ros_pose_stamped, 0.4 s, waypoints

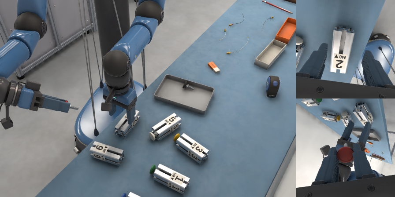R 609 -187 198, 0 87 -50, -80 -30 -52, 28. L 566 -23 75, 0 1 -100, -65 -76 -1, 64. Camera 1245 -43 870, -68 11 -73, 16 99 0
right_pose: {position: {x: 0.6090, y: -0.1871, z: 0.1978}, orientation: {x: -0.775, y: 0.386, z: 0.224, w: 0.448}}
right_gripper: {position: 0.0285}
left_pose: {position: {x: 0.5658, y: -0.0232, z: 0.0747}, orientation: {x: -0.939, y: 0.344, z: 0.001, w: 0.003}}
left_gripper: {position: 0.0636}

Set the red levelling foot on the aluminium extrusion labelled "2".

right_pose: {position: {x: 0.6091, y: -0.1883, z: 0.1980}, orientation: {x: -0.775, y: 0.386, z: 0.223, w: 0.448}}
right_gripper: {position: 0.0003}
left_pose: {position: {x: 0.5748, y: -0.0197, z: 0.0253}, orientation: {x: -0.941, y: 0.339, z: -0.001, w: -0.001}}
